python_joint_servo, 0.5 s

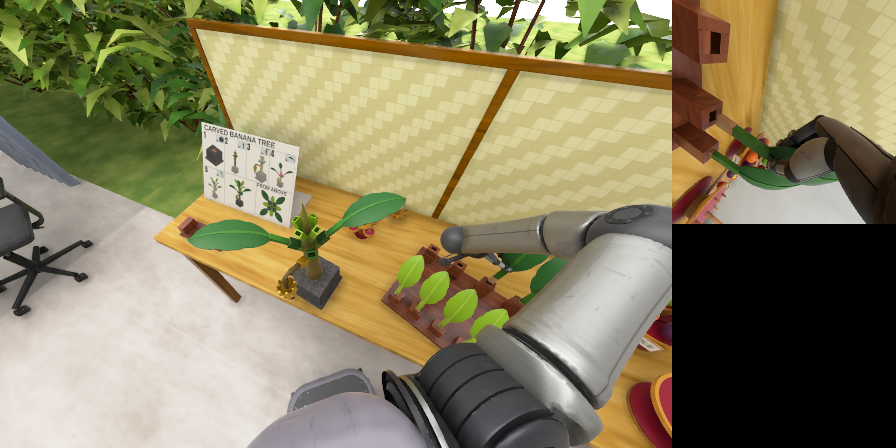R joints 142 66 -13 106 49 89 -105, 263 -559 191, -75 -50 -44, 57 -82 -4, 4, tips 13 28 105, 18 45 106, 4 46 105, -10 48 102. Torso joints 836. Base. Camera 122 -24 742, 59 -18 -79, -29 -96 0
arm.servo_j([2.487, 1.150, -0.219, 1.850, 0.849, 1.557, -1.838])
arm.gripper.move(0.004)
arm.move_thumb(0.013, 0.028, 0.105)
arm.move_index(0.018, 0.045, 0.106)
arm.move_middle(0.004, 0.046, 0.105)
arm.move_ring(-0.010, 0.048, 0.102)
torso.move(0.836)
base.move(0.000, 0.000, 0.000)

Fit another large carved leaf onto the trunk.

arm.servo_j([2.427, 1.163, -0.176, 1.833, 0.838, 1.554, -1.826])
arm.gripper.move(0.000)
arm.move_thumb(0.013, 0.033, 0.104)
arm.move_index(0.018, 0.042, 0.106)
arm.move_middle(0.004, 0.046, 0.104)
